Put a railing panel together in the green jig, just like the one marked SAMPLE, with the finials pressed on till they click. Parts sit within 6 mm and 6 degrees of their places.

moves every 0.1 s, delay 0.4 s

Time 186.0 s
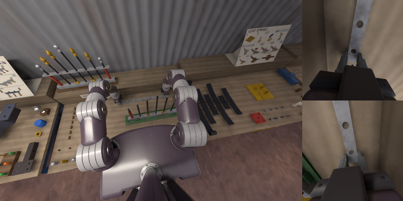C560 R539721389500600500482500598030e541607348 L427722367500600500519500402030e436607327

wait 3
R500486499 L500485499
R500471499 L500471498
R502458497 L502458497
R505452492 L505453492
R508449489 L508450490
R509449487 L510450487
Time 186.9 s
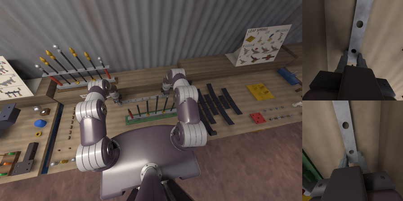C561 R539717388500600500482500598030e541605347 L427718366499600500519500402030e436606326

R510450485 L510450486
R511450485 L511449485
R511450484 L511450485
R511450484 L511450484
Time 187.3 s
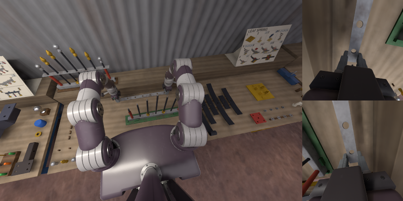C561 R541698386500600501482500598030e542587345 L430700363499600500519500402030e438587324

R511450485 L511450485
R511450484 L511450485
R511451483 L512450484
R512451483500501500500 L513450482
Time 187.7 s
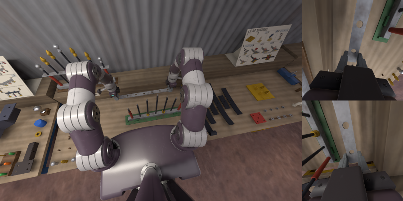C561 R545678379500600500482500598030e545568338 L434679357499600500519500402030e441568317

R514452481 L514451481
R515453479499501500500 L515453479
R516455476 L517455477
R518457474 L519457474500501499500
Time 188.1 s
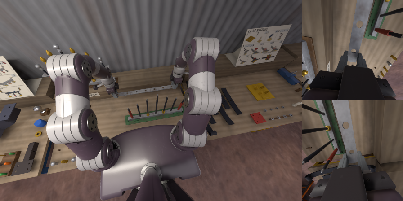C561 R550658373500600500482500598030e548552327 L439659351499600500519500402030e445552306

R521462470 L522461471
R524467466499501500500 L524466468
R525471465 L526471466
R523476467 L524476467500501499500
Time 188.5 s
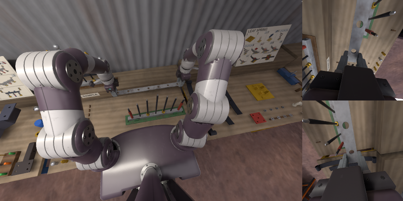C560 R557640364499600500482499598030e550539313 L445640342499600500519500402030e449539291

R517488475 L518487476
R510498485 L511498486
R504502494499501499500 L505502494
hold
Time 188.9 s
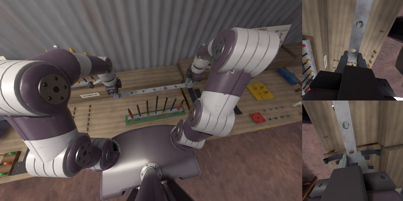C560 R567627351499600501482499598030e552531298 L455627330498600500519500402030e453531275

hold
hold
R499502499 L501503499
R499506500500501499500 L501509499501500498500
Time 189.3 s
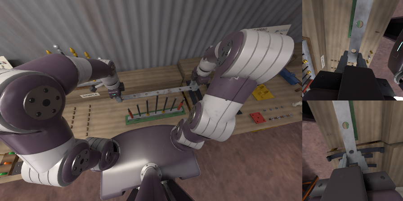C560 R571626346499600500482500598030e552530292 L459626324498600499519500402030e454529268

R499508500 L500511499
R499509499 L500510499
R499509499500501500500 L500510499e501500508
R499509498 L500510499e501501509
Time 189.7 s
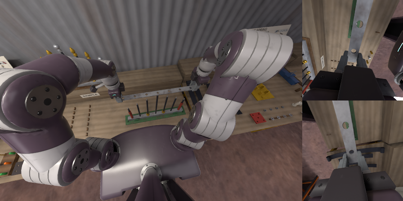C560 R571627346499600500482500598030e552530293 L459628325499600499519500402030e454529269

R499511498 L500511499e501502508
R499513498 L500512498e501504508
R499514499 L500514498e501505510
R499516499 L500516499e501506512
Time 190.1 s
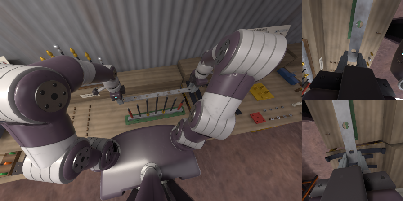C560 R571632346500600500482500598030e553531295 L459633325500600500519500402030e454531272

R499517498 L500517499e501507513
R499517498 L500517499e502507513
R499516498 L500518499e502507514
R499516498 L500517498
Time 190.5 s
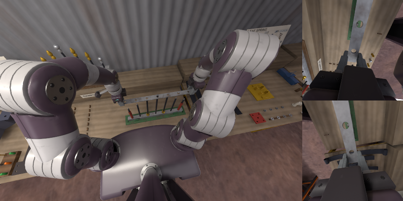C560 R571639346500600500482500598030e554533299 L459639324500600500519500402030e454532276

R498517498 L500517498
R499517499 L500518499
R499517498 L500518499
R499517498 L500517499
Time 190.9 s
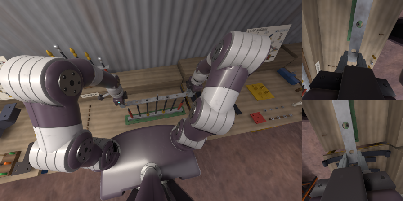C560 R571646346501600500482500598030e556536303 L459647325500600500519500402030e455534282

R498517498 L500517498
R498517498 L500518498
R498519498 L500520499
R499522498 L500522499
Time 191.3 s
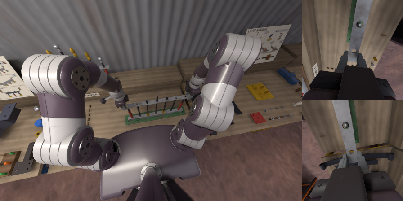C560 R571654346501600500482500598030e557540308 L459655325500600500519500402030e455538287

R499523498 L501524499
R499522499 L500523499
R498520498 L500520498
R498515498 L500516499
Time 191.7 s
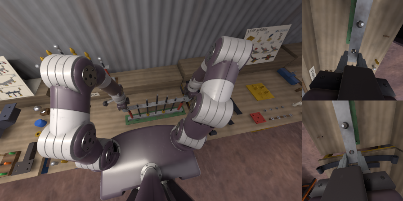C560 R571663346501600500482500598030e559544314 L459664324500600500519500402030e456543294

R498511498 L500512499
R498507498 L500508499
R498503498 L500504499
hold
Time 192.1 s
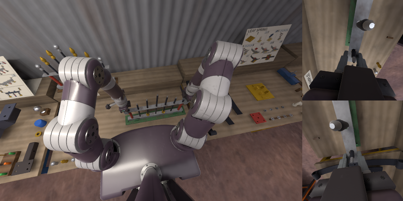C560 R571673346501600500482500598030e561551319 L459674324500600500519500402030e457550301

hold
hold
R498500498500500500516 L500501499500500500516
hold
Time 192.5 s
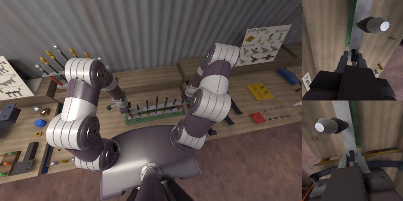C560 R571676346501600500482500598030e562554322 L459677324500600500519500402030e457553304

L500500498
hold
hold
hold
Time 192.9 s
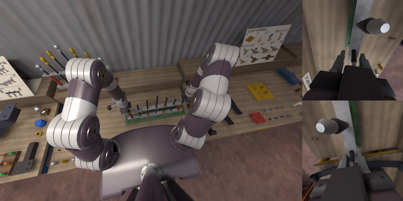C560 R571677346501600500482500598044e562554322 L459678325499600500519500402046e457553304

hold
hold
L499499499
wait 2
R500488499 L499489498
R499475498 L499476497
R498464496 L499464495
R497459491 L499459491
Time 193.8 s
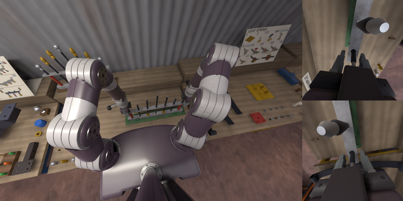C560 R570677346500600500482500598046e562554322 L459677324499600500519500402046e457553304

R494461484 L498462483
R492469477 L497470476
R491482476 L497483474
R492493479 L497494477
